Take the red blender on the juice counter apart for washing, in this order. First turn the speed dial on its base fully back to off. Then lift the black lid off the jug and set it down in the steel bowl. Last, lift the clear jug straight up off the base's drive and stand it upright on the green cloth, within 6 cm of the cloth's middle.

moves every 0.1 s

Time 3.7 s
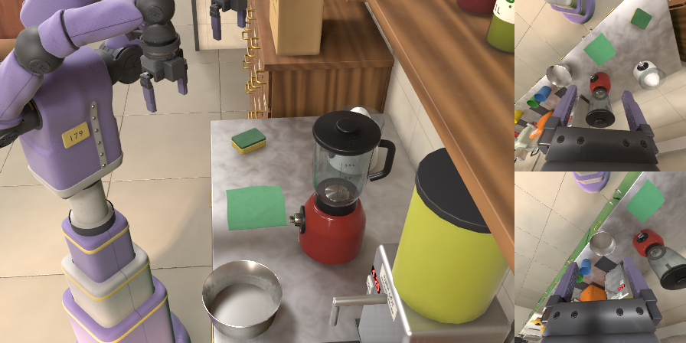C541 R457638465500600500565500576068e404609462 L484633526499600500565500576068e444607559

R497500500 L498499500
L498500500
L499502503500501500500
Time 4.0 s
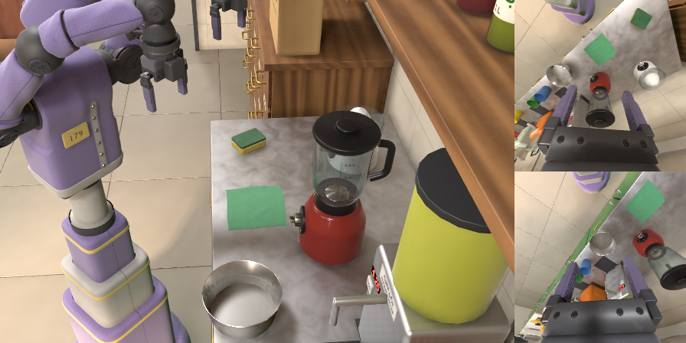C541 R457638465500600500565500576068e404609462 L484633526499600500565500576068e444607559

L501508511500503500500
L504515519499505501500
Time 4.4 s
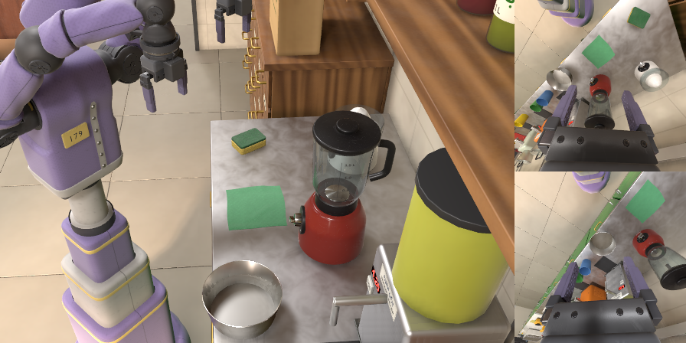C541 R457638465500600500565500576068e404609462 L487640533497600498571503571068e446613566

L506544524498517502500
L504552516498523502500
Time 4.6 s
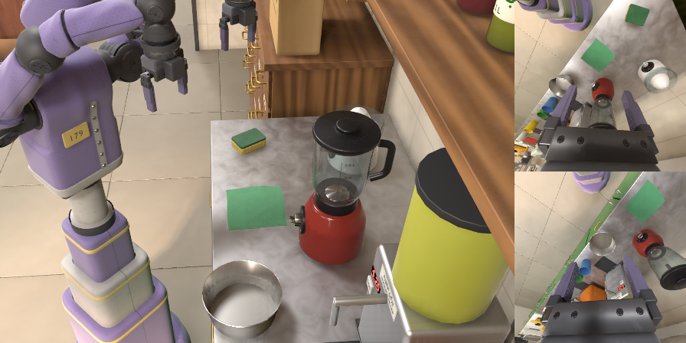C541 R458638465500600500565500576068e404609462 L489650539495600496579506561068e447620572

L502558506498531502500
L498564497499539502500e519550512
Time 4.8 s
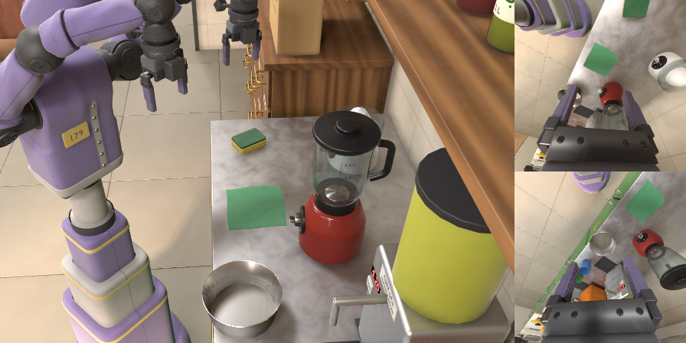C541 R457638465500600500565500576068e404609462 L490663541493600496591508541068e450630577

L493564489501545502500e521551504
L491558478502551500500e524549494
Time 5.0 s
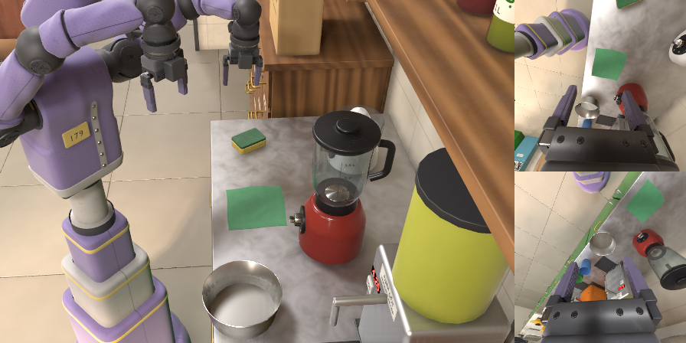C541 R458638465500600500565500576068e404609462 L489678539490599499599510508068e455641578

L489549466502555498500e526545484
Re504503501 L488537457502557495500e526537476
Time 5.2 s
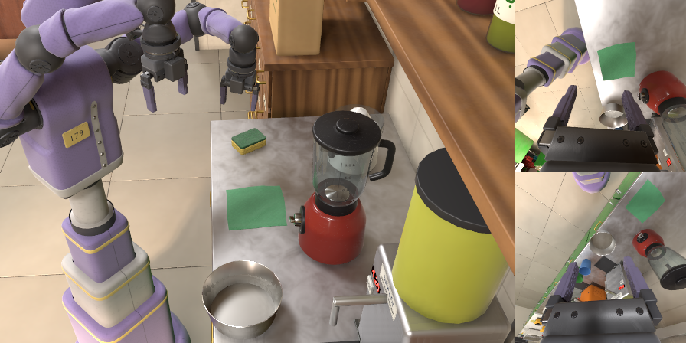C541 R458638465500600500565500576068e404609462 L487689531492600505594510466068e460651575

L487526454502556492500e524528472
L487515454502553490500e522518469
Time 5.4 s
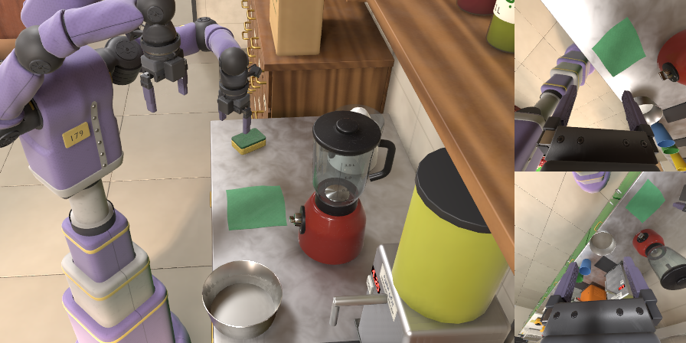C541 R458638465500600500565500576068e404609462 L485696521500600508570506429068e466657569

L487509459502547489500e518511470
L489503467502539490500e514505474
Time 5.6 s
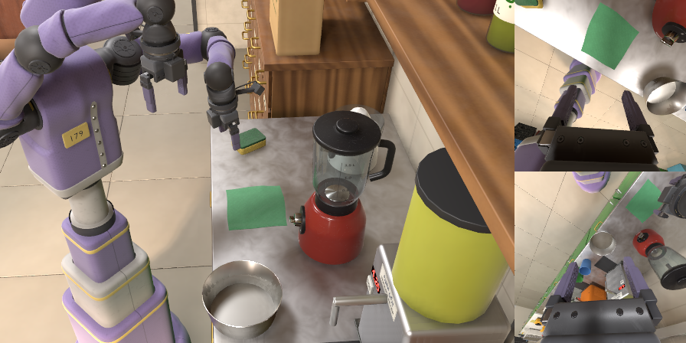C541 R458638464500600500565500576068e404609462 L482698511512599508540503408068e470660562

L490500475502529492500e510503480
L493499484501519494500e506500486
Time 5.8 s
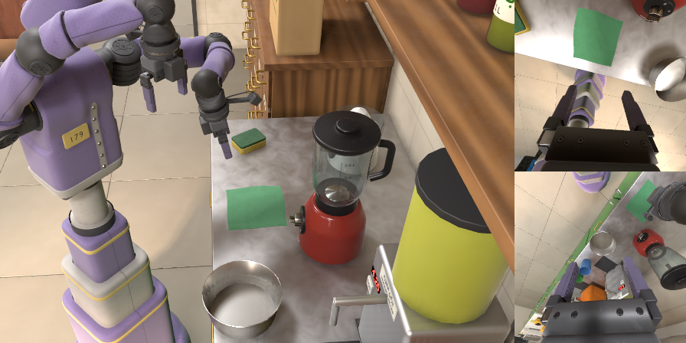C541 R458638465500600500565500576068e404609462 L481698505520598506517503401068e472661557

L496499492500510497500
L497499498500503499500
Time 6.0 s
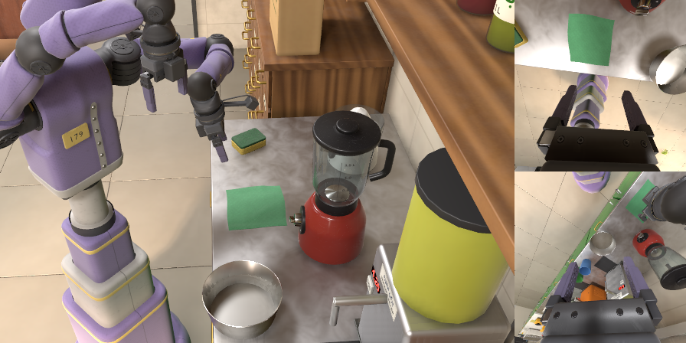C541 R458638465500600500565500576068e404609462 L480698503523597505509503400068e473660556

hold
hold
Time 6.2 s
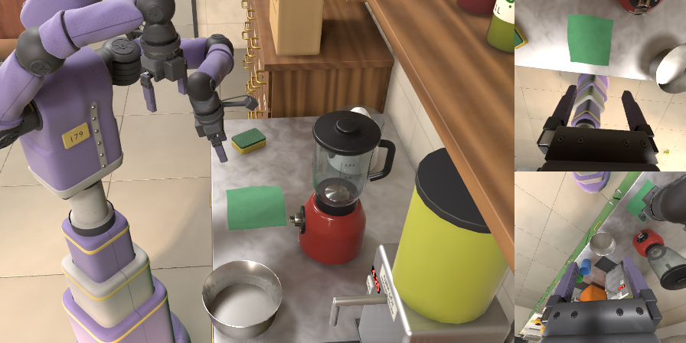C541 R458638465500600500565500576068e404609462 L480698503523597505508503400068e473660556

hold
hold
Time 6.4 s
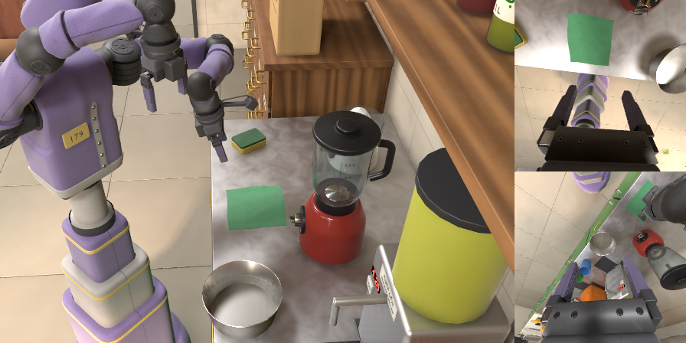C541 R458638465500600500565500576068e404609462 L480698503523597505508503400068e473660556

hold
L497499500
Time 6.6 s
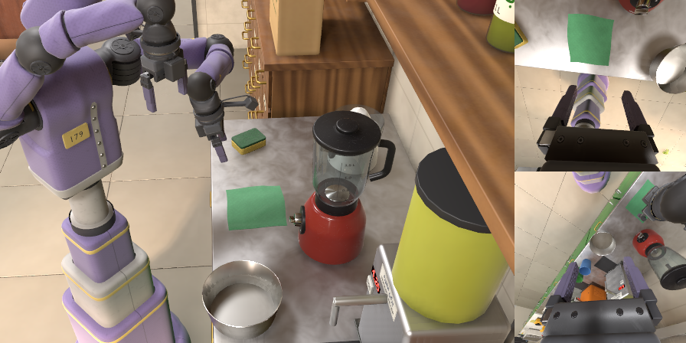C541 R458638465500600500565500576068e404609462 L480698503523597505508503400068e473660556

hold
hold
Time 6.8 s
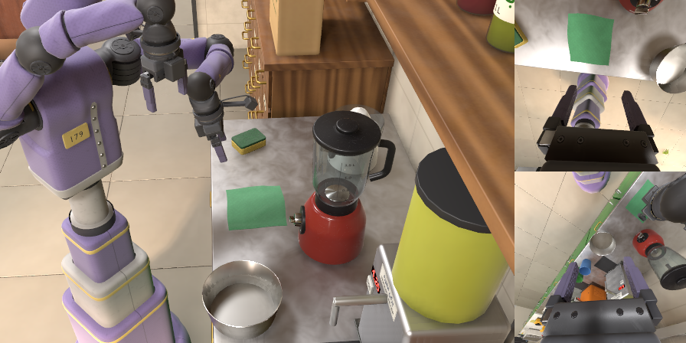C541 R458638465500600500565500576068e404609462 L480698503523597505508503400068e473660556

hold
L504505495502502496500
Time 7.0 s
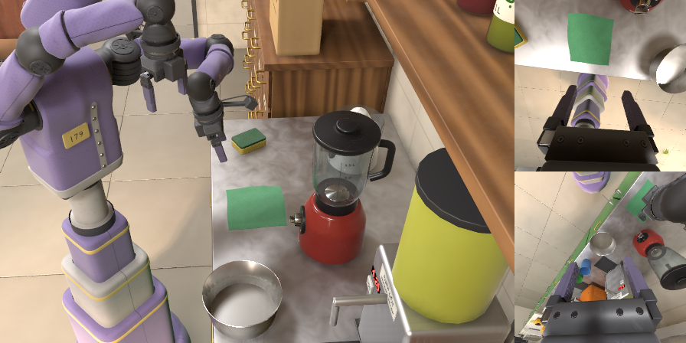C541 R458638465500600500565500576068e404609462 L480698503523597505508503400068e473660556

L510512490505503493500
L516517486508504491500
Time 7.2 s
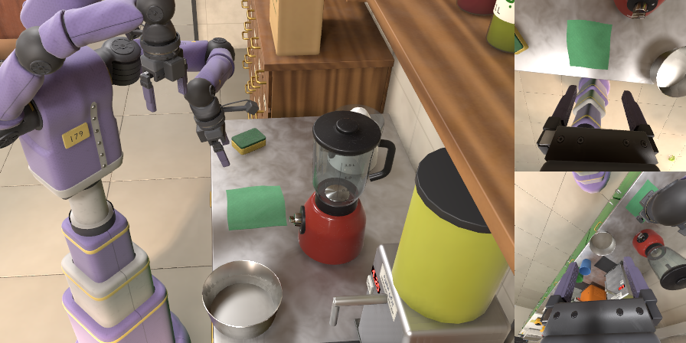C541 R457638465500600500565500576068e404609462 L482701501528596508506506400068e474662552

L521521483510505488500
L522522482511506487500
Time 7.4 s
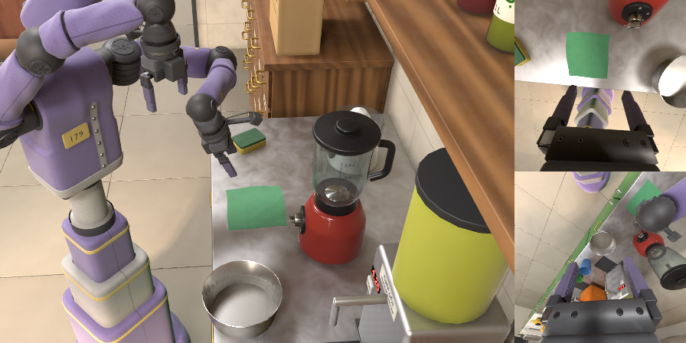C541 R458638465500600500565500576068e404609462 L487706497536592514503514401068e476665546

L521522482511506487500
L521522482510506486500
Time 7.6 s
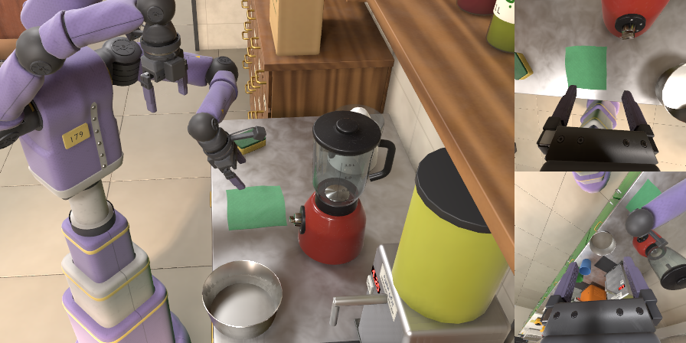C541 R458638465500600500565500576068e404609462 L493711493545587520500523403068e476668539

L521522482510506486500
L522521481510506487500
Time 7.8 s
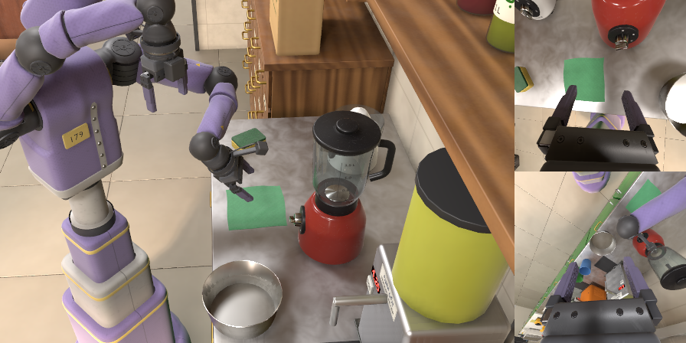C541 R458638465500600500565500576068e404609462 L498716489555580525498531405068e476671533

L522521481510506487500
L521521481510505487500
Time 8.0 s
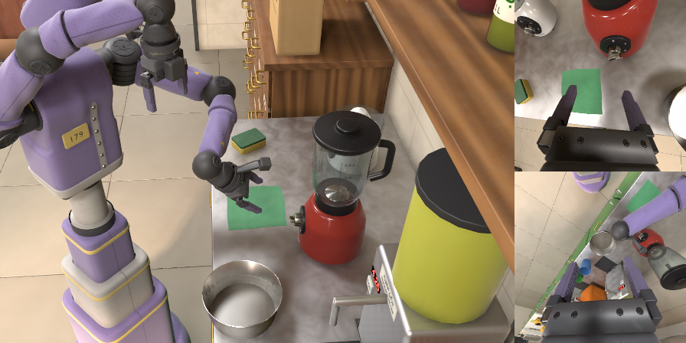C541 R458638465500600500565500576068e404609462 L503722485563572528498538408068e475674526

L520520482509505488500
L515515486507505490500
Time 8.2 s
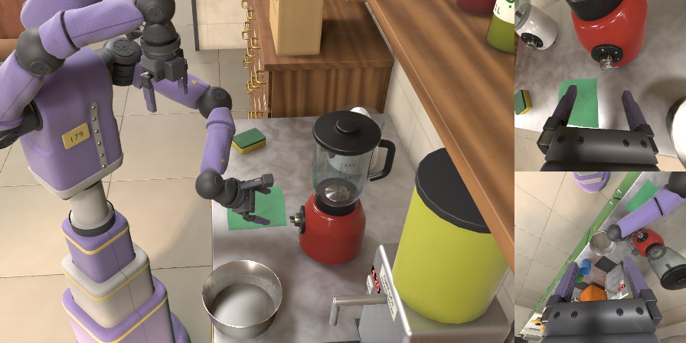C541 R458638465500600500565500576068e404609462 L508726481570564531498546411068e472676519

L509509491505504493500
L503504496
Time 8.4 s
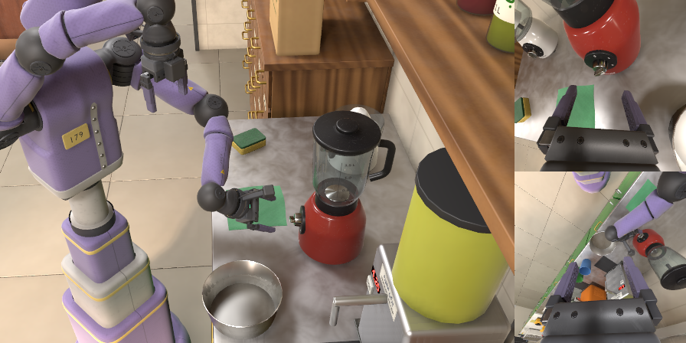C541 R458638465500600500565500576068e404609462 L511729479574559532498550413068e471678515

L500500499
L499499500500500499500
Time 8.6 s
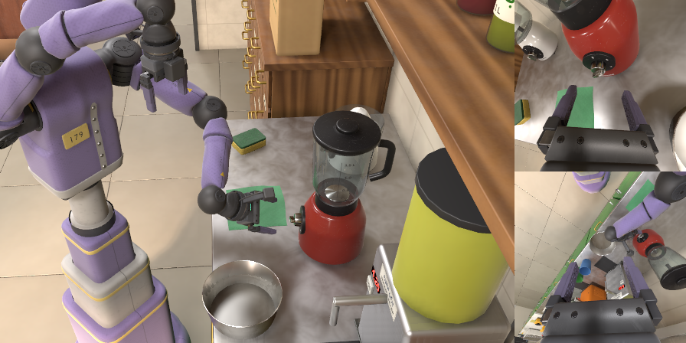C541 R458638465500600500565500576068e404609462 L511729479575558532498550413068e470678514

hold
hold
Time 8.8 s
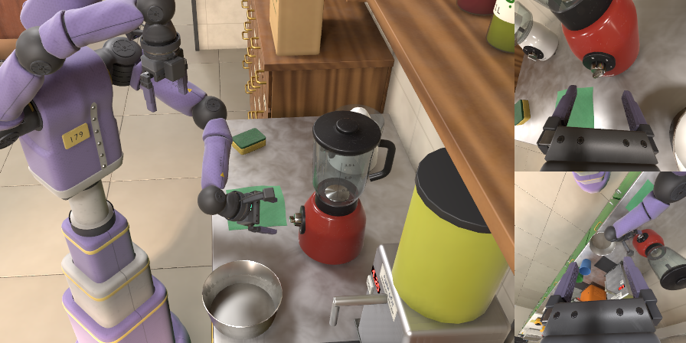C541 R458638465500600500565500576068e404609462 L511729479575558532498550413068e470678514

hold
hold
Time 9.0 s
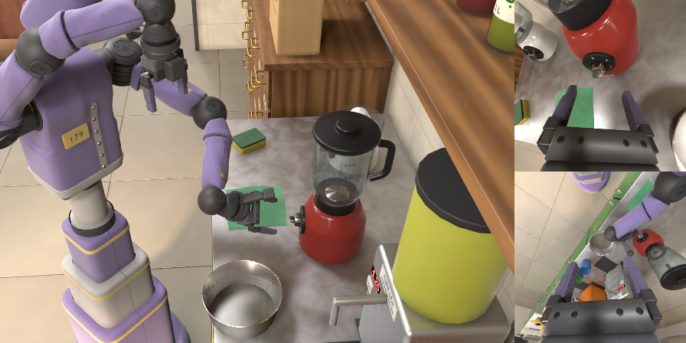C541 R458638465500600500565500576068e404609462 L511729478575558532498550413068e470678514

L498498501
hold
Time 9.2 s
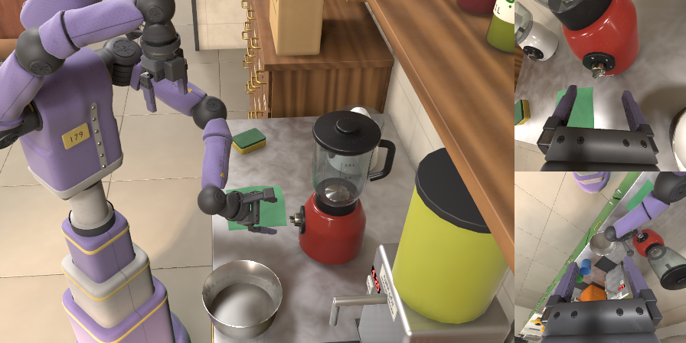C541 R458638465500600500565500576068e404609462 L511729478575558532498550413068e470678514

hold
hold
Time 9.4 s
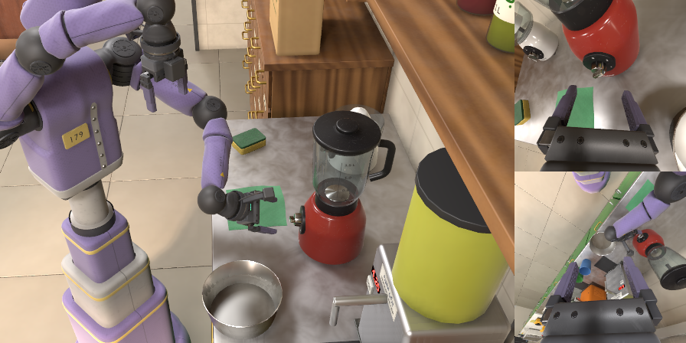C541 R458638465500600500565500576068e404609462 L511729479575558532498550413068e470678514

L498499500
hold
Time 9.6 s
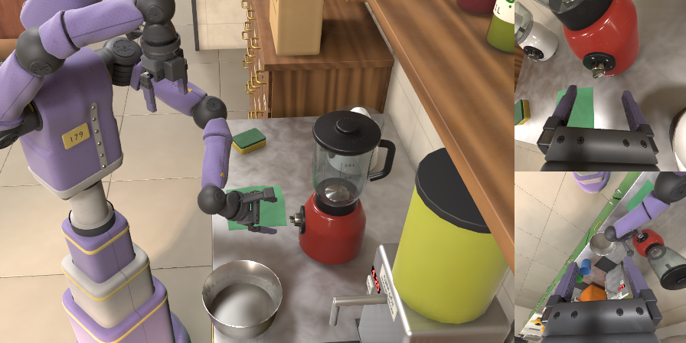C541 R458638465500600500565500576068e404609462 L511729478575558532498550413068e470678514

hold
hold
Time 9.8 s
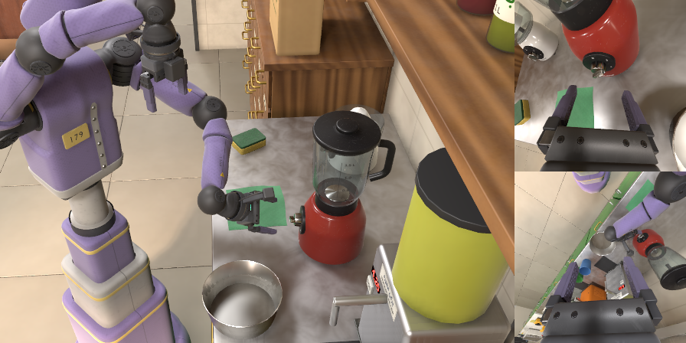C541 R458638465500600500565500576068e404609462 L511729478575558532498550413068e470678514

hold
hold
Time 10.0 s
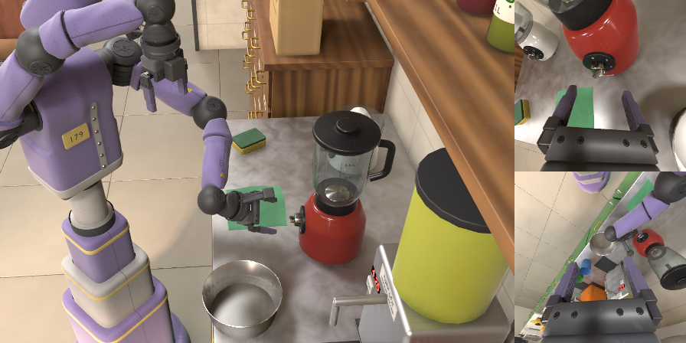C541 R458638465500600500565500576068e404609462 L511729478575558532498550413068e470678514

hold
hold
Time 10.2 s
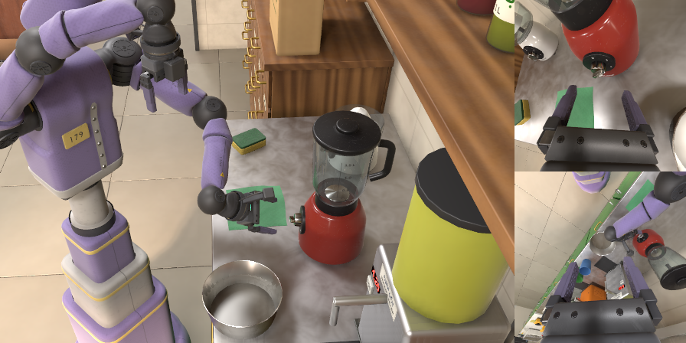C541 R458638465500600500565500576068e404609462 L511729478575558532498550413068e470678514

hold
hold
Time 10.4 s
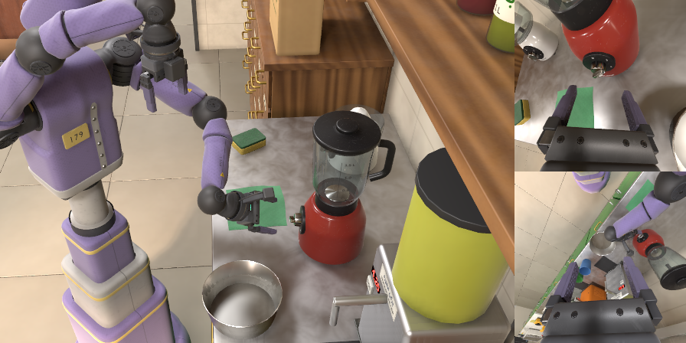C541 R458638465500600500565500576068e404609462 L511729478575558532498550413068e470678514

hold
hold
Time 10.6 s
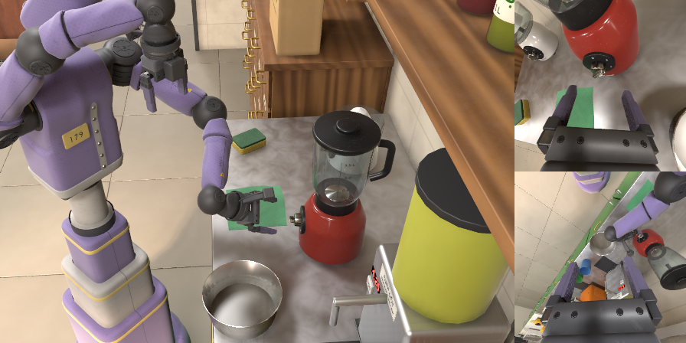C541 R458638465500600500565500576068e404609462 L511729478575558532498550413068e470678514

hold
hold
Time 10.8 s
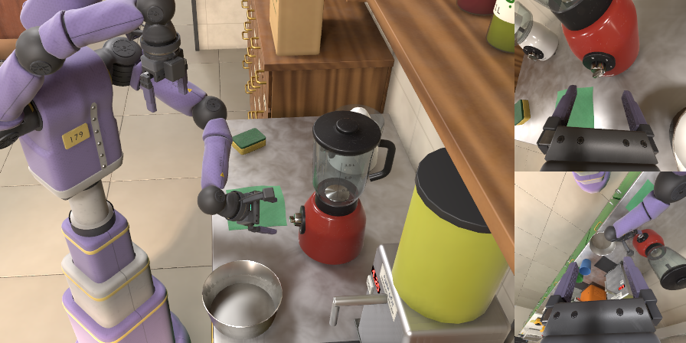C541 R458638465500600500565500576068e404609462 L511729478575558532498550413068e470678514

hold
hold
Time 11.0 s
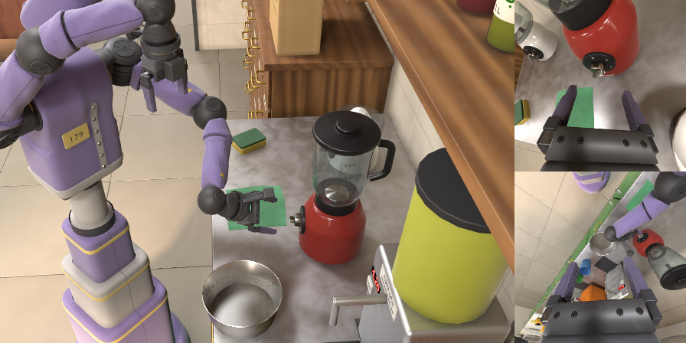C541 R458638465500600500565500576068e404609462 L511729478575558532498550413068e470678514

hold
hold
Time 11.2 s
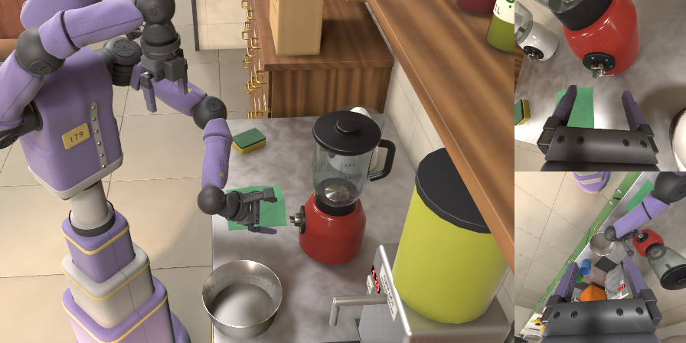C541 R458638465500600500565500576068e404609462 L511729478575558532498550413068e470678514

hold
L504503504500500500480
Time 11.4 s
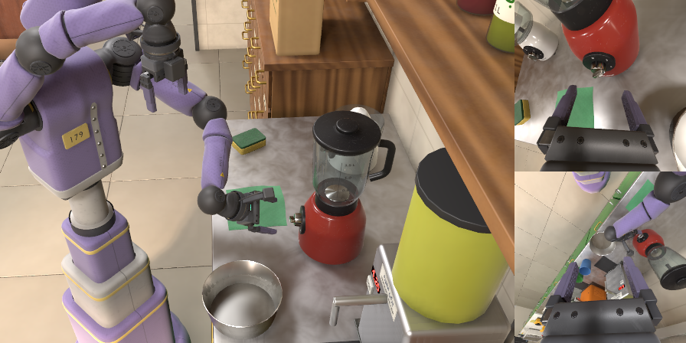C541 R458638465500600500565500576068e404609462 L511729478575558532498550413068e470678514

L511509507
L517513509500499500500
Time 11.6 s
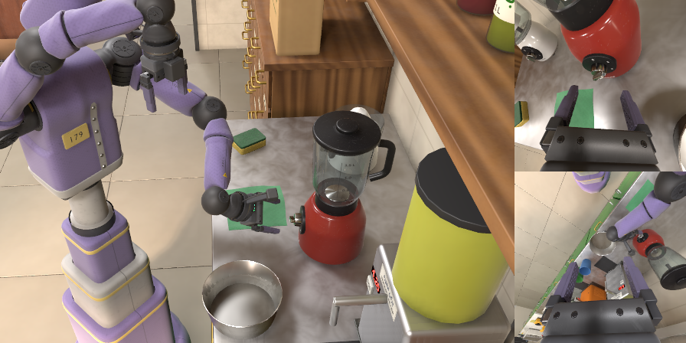C541 R457638465500600500565500576068e404609462 L514731480575558532499550413057e470679515

L520515511
L518513510
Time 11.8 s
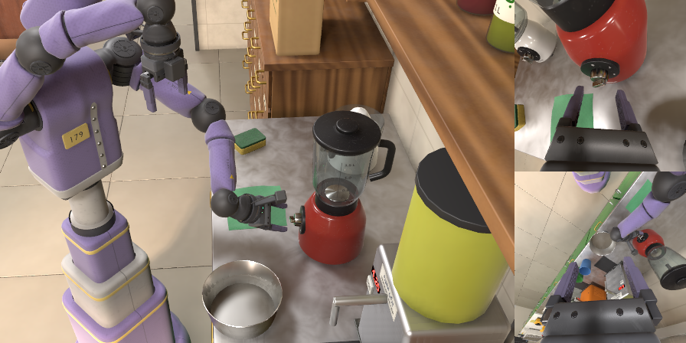C541 R458638465500600500565500576068e404609462 L519735482575558533499550413048e469680514

L514510508500500500500
L510509506
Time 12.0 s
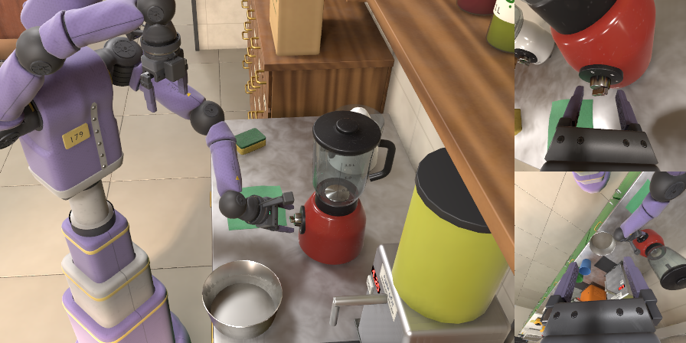C541 R458638465500600500565500576068e404609462 L523738484574558533500550413048e468682513

L507507504
L503502503
